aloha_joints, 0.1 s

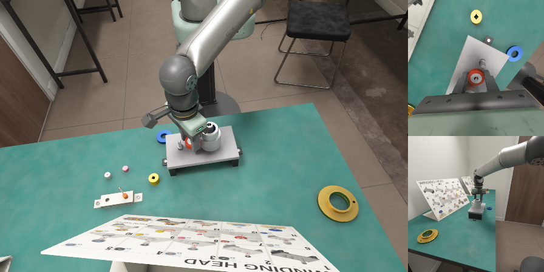R joints -26 71 -70 81 -112 -75 12, 643 -110 90, 0 0 -100, -87 -49 0, 38. Torso joints 496. Base. Camera 1053 -98 643, -61 4 -80, 14 99 -6
[-0.454, 1.246, -1.222, 1.405, -1.963, -1.302, 0.215, 0.34, 0.496, 0.000, 0.000, 0.000]

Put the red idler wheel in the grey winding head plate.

[-0.453, 1.250, -1.219, 1.406, -1.960, -1.297, 0.214, 0.25, 0.496, 0.000, 0.000, 0.000]
